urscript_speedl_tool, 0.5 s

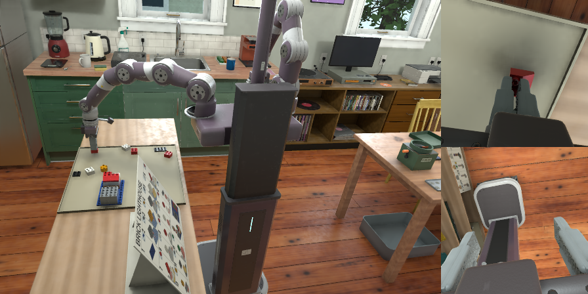R 237 563 1559, 0 100 0, 96 0 28, 94. L -553 811 1334, -1 100 0, -23 0 97, 8. Base. Camera 866, 4 50 87, 100 -8 0

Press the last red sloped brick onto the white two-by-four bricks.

speedl(in_tool([-0.001, 0.001, 0.000, 0.00, 0.00, 0.00]), a=5) # right
rq_move(0) # right
speedl(in_tool([-0.089, -0.198, -0.089, 0.00, 0.01, 0.03]), a=5) # left
rq_move(254) # left
set_base([0.000, 0.000, 0.000])
